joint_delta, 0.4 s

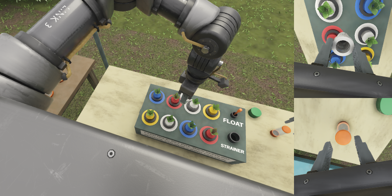R joints 90 57 -125 76 -56 8 -9, 500 -547 106, 0 0 -100, 86 52 0, 45. L joints 101 -7 -107 99 -70 8 89, 427 -42 240, 0 0 -100, -96 29 0, 39. Torso joints 833. Base. Camera 113 20 725, 46 15 -87, 31 -95 0

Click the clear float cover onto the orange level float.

R443478504454543505491495 L500499500498500501499497 B500500500
